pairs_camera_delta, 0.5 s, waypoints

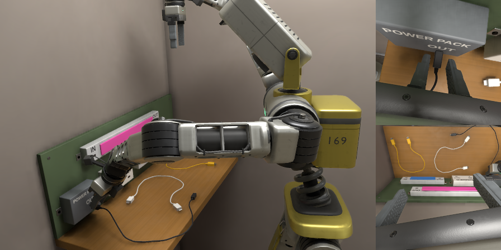R -35 -284 1121, 5 95 31, -19 31 -93, 110. L -287 245 1029, -47 72 50, 45 -29 84, 28. Base. Camera 614, -5 -95 -31

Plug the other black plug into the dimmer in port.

R: position x=+0 y=+0 z=+0 | L: position x=+100 y=-33 z=+13 rotation rx=+1.6 ry=+27.2 rz=+8.8 | base forward=+0 left=+0 turn_left=+0.0
